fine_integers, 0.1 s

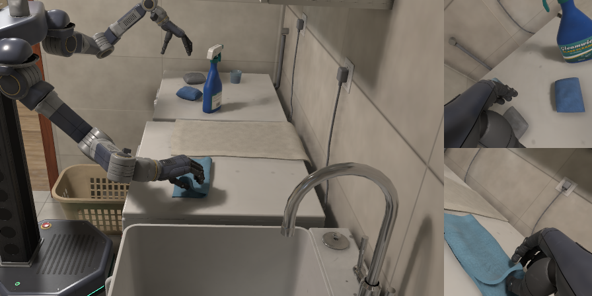R 605 -387 33, 50 26 -83, 74 38 56, 22, tips 15 28 124, 21 66 125, 4 66 125, -12 66 122, -28 68 109. L 515 446 178, 0 0 -100, -100 0 0, 96, tips 15 12 123, 21 -106 124, 4 -106 125, -13 -107 122, -28 -104 102. Camera 620 -1495 744, 6 88 -47, 100 -4 5
60477,-38687,3320,14308,23386,7200,2231,1489,2836,12434,2107,6557,12523,408,6576,12492,-1243,6604,12151,-2769,6799,10936,51535,44599,17845,22204,-22200,-22,9600,1509,1200,12309,2106,-10566,12423,400,-10620,12530,-1252,-10690,12154,-2812,-10438,10221

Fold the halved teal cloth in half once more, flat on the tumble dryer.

60657,-38586,3464,14308,23384,7204,3195,1489,2303,12433,2108,7032,12523,408,7000,12492,-1243,7030,12150,-2771,7265,10933,51522,44604,17852,22211,-22208,-16,9600,1509,1200,12309,2106,-10566,12423,400,-10620,12530,-1252,-10690,12154,-2812,-10438,10221
